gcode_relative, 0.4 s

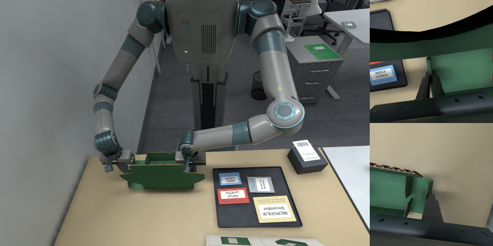R 618 -265 75, 0 0 -100, 25 -97 0, 0. L 536 44 47, 1 0 -100, 25 -97 0, 9. Base. Camera 924 196 883, -62 -25 -74, -28 96 -9

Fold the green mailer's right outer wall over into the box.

T1 G91 G1 X-11.5 Y42.5 Z16.2
T2 G91 G1 X-0.2 Y-0.3 Z0.1 A0.0 B0.0 C0.0 S0.0
